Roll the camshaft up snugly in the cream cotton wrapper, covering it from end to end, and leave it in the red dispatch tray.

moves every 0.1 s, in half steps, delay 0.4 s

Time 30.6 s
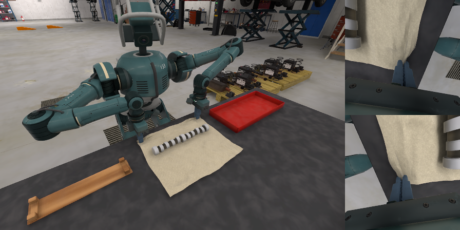C535 R465630382500600500554500416002e396581351 L536630429500600500446500584002e586547478

R512440478 L513440481
R519426468 L520426470
R527430455 L530428456e489476503
R534442445 L535442445e489478489
R541462434 L542464435e491488473
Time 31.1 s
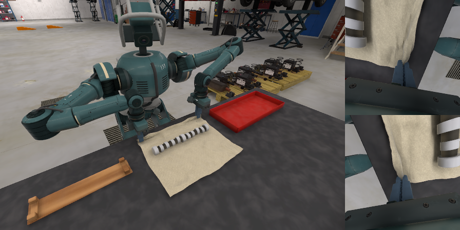C535 R466626381500600500554500416002e396579351 L537626428500600500446500584002e586546479

R544484429 L546484430e493498463
R544512429 L546510430e496508455
R541536434 L542534435e498516452
R529560454 L531558453e503524459
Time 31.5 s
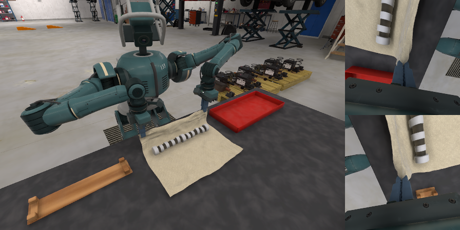C535 R472610370500600501554500416002e402572349 L544610417500600500446500584002e583541479

R515574477 L517572476e506528471
R502566492498500499500 L505568495e507526483
R498544501498502499514 L499550504498500499514e505518491
R498522499 L499528502
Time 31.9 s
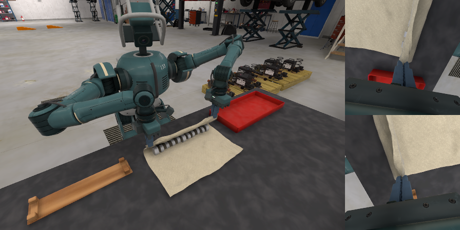C535 R481613357500600501554501416002e407574348 L553612404500600501446499584002e583543471

R503508495 L503508495500500500500
R506496493 L506496493
R506488493 L504488493
R503468497 L501466496
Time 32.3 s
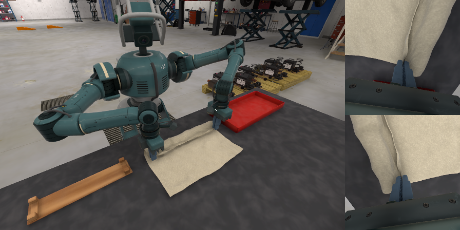C535 R482626354500600500554500416012e407580348 L555626401500600500446500584012e584548466

R499452504 L496450501
R497460526 L475460510
R499480549 L451480520
R497496564 L435496526
